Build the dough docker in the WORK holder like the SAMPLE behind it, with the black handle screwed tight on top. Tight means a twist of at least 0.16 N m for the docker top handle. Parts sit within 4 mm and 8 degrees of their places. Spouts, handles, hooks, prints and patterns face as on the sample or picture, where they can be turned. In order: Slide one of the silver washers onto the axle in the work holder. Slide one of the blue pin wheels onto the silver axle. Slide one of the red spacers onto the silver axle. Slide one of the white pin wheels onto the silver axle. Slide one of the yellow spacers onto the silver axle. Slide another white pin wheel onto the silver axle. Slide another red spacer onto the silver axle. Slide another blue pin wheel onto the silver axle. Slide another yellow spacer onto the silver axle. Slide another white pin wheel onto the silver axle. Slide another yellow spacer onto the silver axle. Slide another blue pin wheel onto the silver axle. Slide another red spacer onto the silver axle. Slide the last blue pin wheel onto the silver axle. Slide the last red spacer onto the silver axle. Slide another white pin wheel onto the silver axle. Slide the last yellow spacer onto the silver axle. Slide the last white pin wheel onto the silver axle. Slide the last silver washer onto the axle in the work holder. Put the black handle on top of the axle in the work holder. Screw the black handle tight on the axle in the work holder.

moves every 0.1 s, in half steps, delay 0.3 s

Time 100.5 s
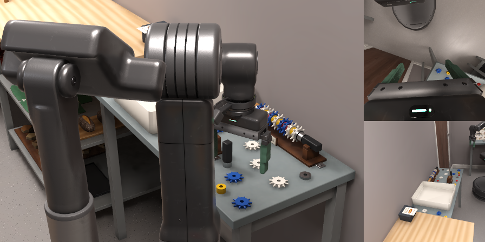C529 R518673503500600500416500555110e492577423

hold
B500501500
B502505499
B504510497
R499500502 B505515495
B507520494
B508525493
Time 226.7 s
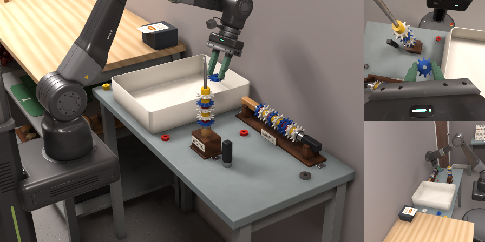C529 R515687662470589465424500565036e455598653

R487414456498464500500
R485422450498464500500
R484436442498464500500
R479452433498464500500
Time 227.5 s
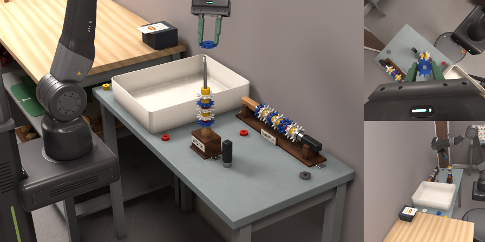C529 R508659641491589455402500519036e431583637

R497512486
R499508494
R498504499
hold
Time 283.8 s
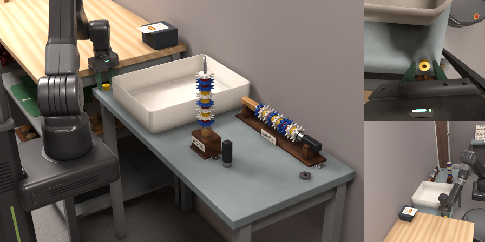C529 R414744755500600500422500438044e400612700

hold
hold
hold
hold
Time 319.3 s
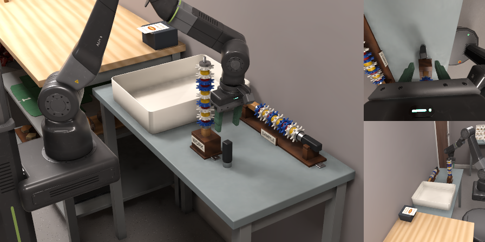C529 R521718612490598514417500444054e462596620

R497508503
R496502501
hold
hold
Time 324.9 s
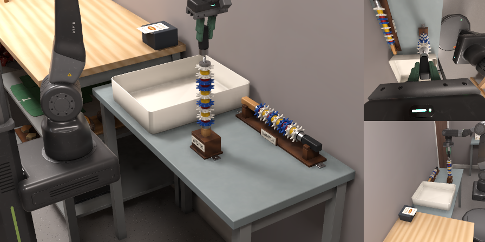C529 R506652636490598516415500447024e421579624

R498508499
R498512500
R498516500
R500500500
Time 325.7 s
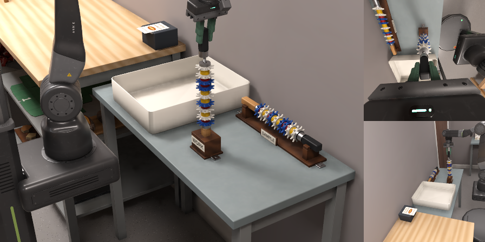C529 R506654636490598516415500447024e421579624

hold
R498496500
R498492500
hold
R498496500
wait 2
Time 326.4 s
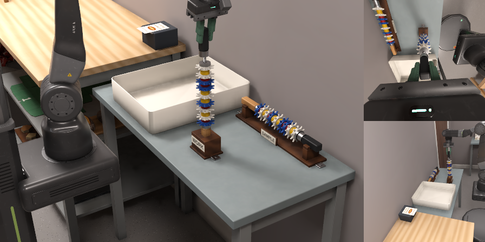C529 R506653636490598516415500447024e421579624

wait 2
R498500499
R498504499
R498506499
R498508500
R498508500
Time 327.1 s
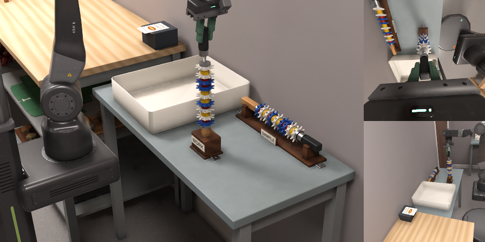C529 R506653636490598516415500447024e421579624

R500512500
R500500500
hold
hold
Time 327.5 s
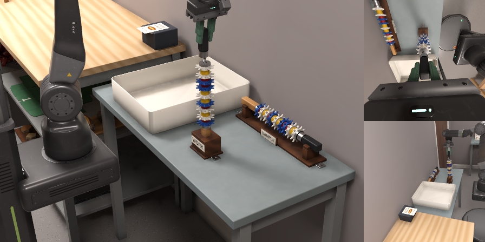C529 R506654635490598516415500447024e421579624

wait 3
R498496500
R498492500
R498492500
hold
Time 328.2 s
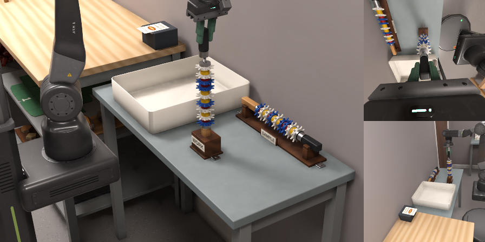C529 R506653636490598516415500447024e421579624

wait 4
R500500498
R501504498
R500508498
R498508499
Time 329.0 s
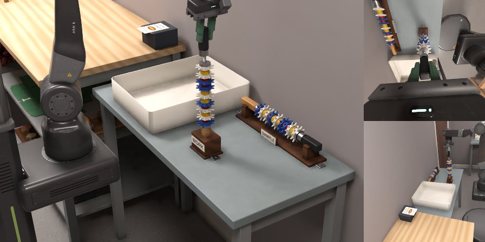C529 R506653636490598516415500447024e421579624

R498508500
R498512500
R500500500
hold
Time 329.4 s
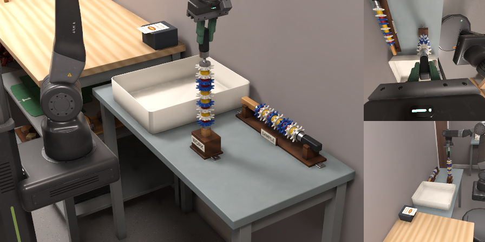C529 R507654635490598516415500447024e421579624

R498500500
hold
hold
hold
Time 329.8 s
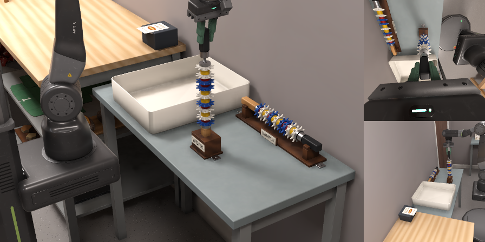C529 R507654635490598516415500447024e421579624

R498496500
R498492500
R498492500
hold
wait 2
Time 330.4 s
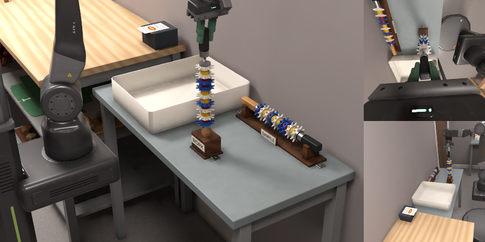C529 R507653635490598516415500447024e421579624

hold
R499500502
R497500505
R495504505
R497506503
R498508500
R498508500
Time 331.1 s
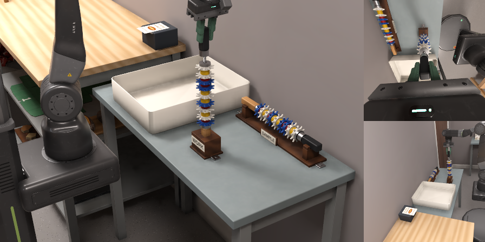C529 R506653636490598516415500447024e421579624

R498512500
R498518500
R500500500
hold
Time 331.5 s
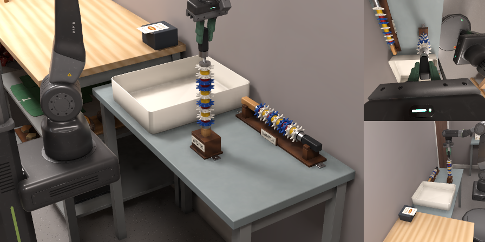C529 R506654636490598516415500447024e421579624

hold
hold
hold
hold
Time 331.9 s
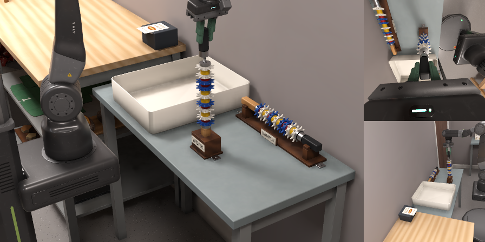C529 R506654636490598516415500447024e421579624

R498496500
R498492500
hold
R498496500
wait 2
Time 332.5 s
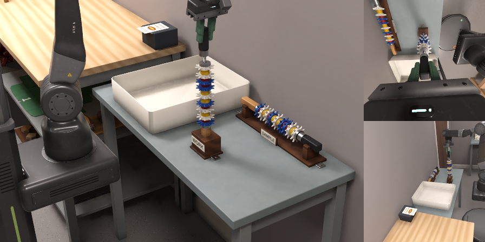C529 R506653636490598516415500447024e421579624

hold
R498500499
R497500497
R497502495
R497506497
R498508499
R498508500
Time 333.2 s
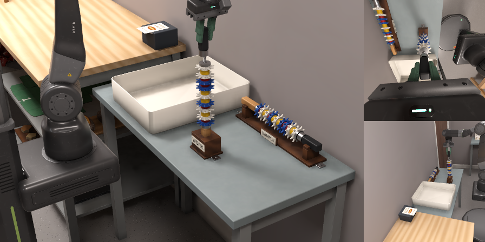C529 R506653635490598516415500447024e421579624

R498512500
R498516500
R500500500500500500500
hold
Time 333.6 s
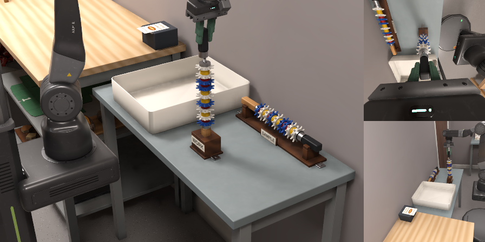C529 R506654635490598516415500447024e421579624

hold
hold
hold
hold
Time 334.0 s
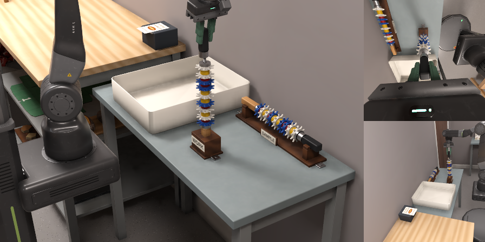C529 R506654635490598516415500447024e421579623

R496496501
R496492501
R498492500
hold
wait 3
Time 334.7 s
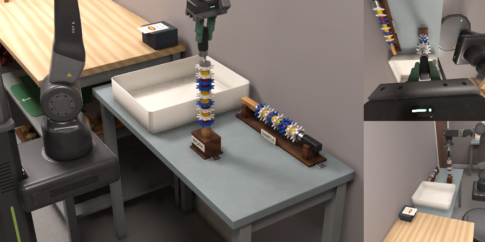C529 R506653635490598516415500447024e420579623

R500500502
R503500503
R503502503
R500506502
R498508500
R498508500
R498512500
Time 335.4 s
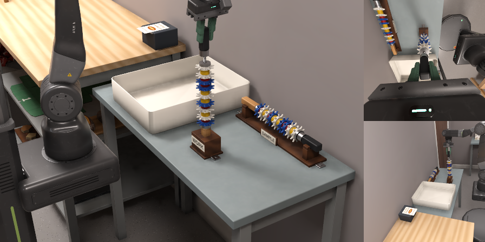C529 R507653636490598516415500447024e421579624

R498516500
R500500500
hold
hold
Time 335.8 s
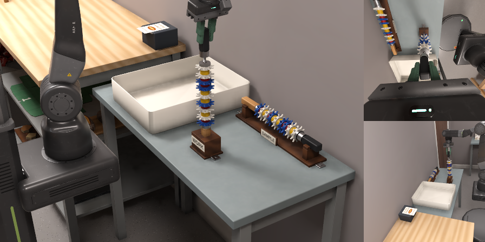C529 R507654636490598517415501447024e421579624

hold
hold
hold
R498496500
R498492500
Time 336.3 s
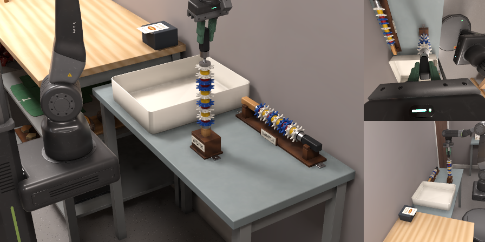C529 R507654636490598516415500447024e421579624

R498492500
hold
hold
hold
hold
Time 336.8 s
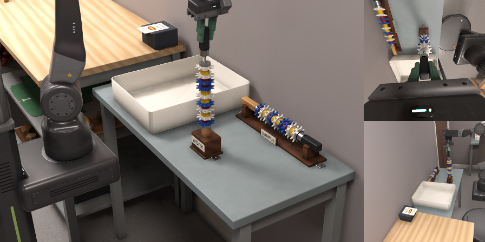C529 R507653636490598516415500447024e421579624

R496500499
R492500500
R492502500
R496506501
R498508500
R498508500
R498512500
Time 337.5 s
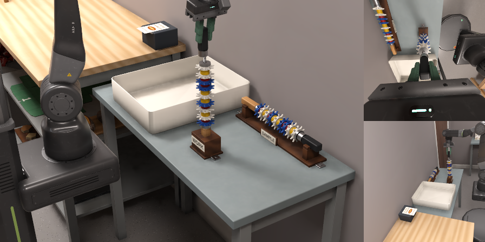C529 R506653636490598516415500447024e420579624

R498516500
R500500500
hold
hold
